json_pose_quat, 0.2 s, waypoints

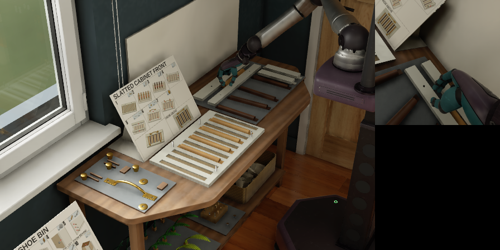R 633 -32 71, 3 1 -100, 93 37 3, 18, tips 15 30 124, 24 63 126, 6 64 125, -10 40 66, -21 39 59. Base. Camera -543 1997 1382, 48 -69 -55, -83 -56 -1
{"arm": {"position": [0.633, -0.032, 0.071], "rotation": [0.009, 0.560, 0.829, 0.013], "gripper": 0.018, "thumb": [0.015, 0.030, 0.124], "index": [0.024, 0.063, 0.126], "middle": [0.006, 0.064, 0.125], "ring": [-0.010, 0.040, 0.066], "little": [-0.021, 0.039, 0.059]}, "base": [0.000, 0.000, 0.000]}

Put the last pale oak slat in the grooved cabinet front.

{"arm": {"position": [0.656, -0.099, 0.072], "rotation": [0.010, 0.630, 0.777, 0.014], "thumb": [0.015, 0.030, 0.125], "ring": [-0.010, 0.040, 0.065]}}
